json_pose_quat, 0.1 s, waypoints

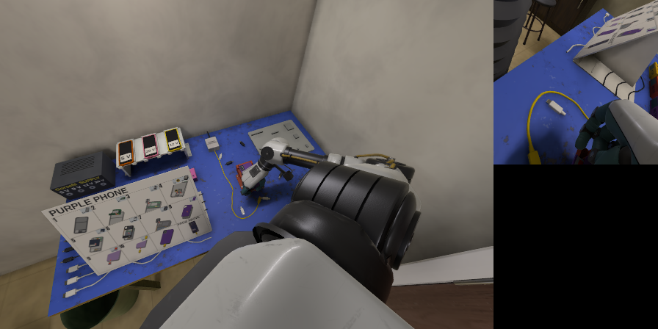R 260 -331 32, -6 2 -100, 35 94 0, 9, tips 18 29 107, 18 64 108, 6 43 70, -10 40 61, -22 41 55. Base. Head -47 55. Camera 39 -58 736, 39 -41 -82, -73 -68 0
{"arm": {"position": [0.260, -0.331, 0.032], "rotation": [0.031, -0.177, -0.984, -0.007], "gripper": 0.009, "thumb": [0.018, 0.029, 0.107], "index": [0.018, 0.064, 0.108], "middle": [0.006, 0.043, 0.070], "ring": [-0.010, 0.040, 0.061], "little": [-0.022, 0.041, 0.055]}, "base": [0.000, 0.000, 0.000], "head": [-0.817, 0.961]}

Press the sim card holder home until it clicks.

{"arm": {"position": [0.259, -0.331, 0.032], "gripper": 0.010, "index": [0.018, 0.065, 0.107], "middle": [0.006, 0.043, 0.074], "ring": [-0.010, 0.040, 0.062], "little": [-0.021, 0.038, 0.058]}}
